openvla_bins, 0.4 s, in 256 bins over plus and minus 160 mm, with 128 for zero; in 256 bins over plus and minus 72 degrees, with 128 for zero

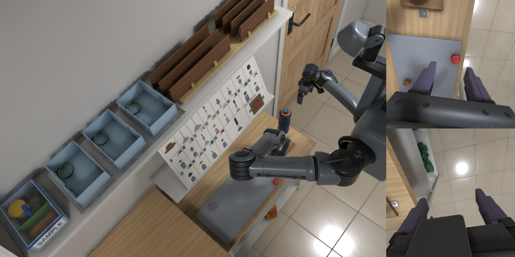R 636 -185 1842, 16 51 85, 67 -69 28, 94. L 421 192 1629, 17 51 85, 66 58 -48, 55. Base. Camera 1694, -16 -51 -85

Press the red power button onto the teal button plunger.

128 128 128 128 128 128 255 133 165 150 126 124 121 148 128 128 128
